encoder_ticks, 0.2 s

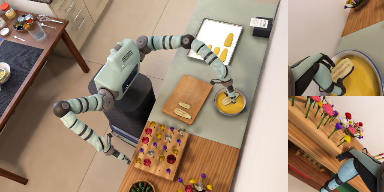R joints 44 147 -68 137 -58 10 172, 339 -452 57, -5 1 -100, 100 0 -5, 81, tips 13 -10 103, 18 89 104, 3 90 105. L joints 113 47 -108 53 140 -48 0, 740 182 74, -1 0 -100, -86 50 0, 25, tips 13 -14 91, 14 -66 92, 5 -38 54. Torso joints 151. Base. Camera 962 -657 1672, -39 33 -86, 84 51 -18
2545,3723,1274,3602,1384,2164,4006,81,13,-10,103,18,89,104,3,90,105,3333,2588,816,2646,3645,1501,2053,25,13,-14,91,14,-66,92,5,-38,54,151,0,0,2048

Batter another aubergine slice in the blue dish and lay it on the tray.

2545,3723,1274,3602,1384,2164,4006,81,13,-10,103,18,89,104,3,90,105,3333,2588,816,2646,3644,1502,2053,10,13,-18,90,14,-62,91,5,-38,54,151,0,0,2048
